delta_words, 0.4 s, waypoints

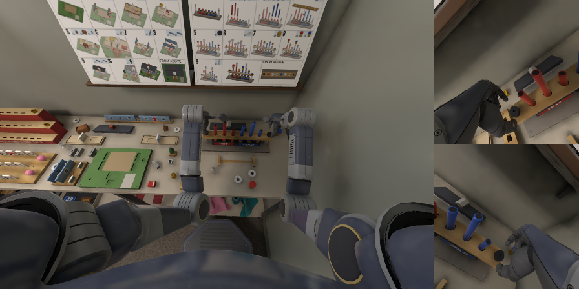R 271 562 460, 0 100 0, 3 0 100, 28, tips 15 17 124, 15 76 126, 6 43 74, -10 40 66, -21 39 60. L -60 561 473, 1 100 0, -3 0 -100, 28, tips 15 -17 124, 15 -76 125, 6 -43 74, -10 -40 66, -22 -39 59. Base. Camera 700, 0 83 56, 100 0 0

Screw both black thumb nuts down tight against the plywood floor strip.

R down 1 away 1 tipaway 0 close 1t500500500i500500500m500501499r500500500l500501500 L right 1 down 2 away 1 tipaway 0 close 1t500500500i499501500m500500500r500500500l500500500 B500500500
